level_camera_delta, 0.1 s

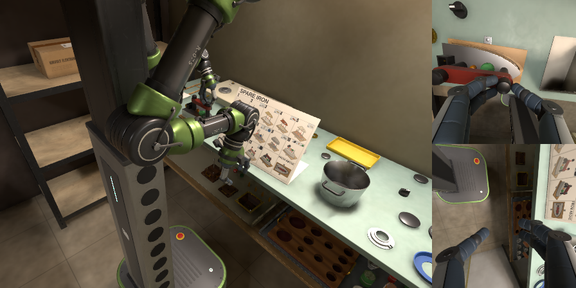R 97 611 668, 22 95 22, 67 -31 67, 49, tips 0 -34 146, 12 32 147, -12 32 147. L -14 629 1240, 0 100 0, 72 0 -70, 22, tips 0 21 145, 12 -19 147, -12 -18 146. Base. Camera 775, 3 59 81, 100 -4 0

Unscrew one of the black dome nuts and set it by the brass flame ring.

R500500500500500500501t500500500i500500500m500500500 L500500500499519500481t500495500i500505500m500504500 B500500500
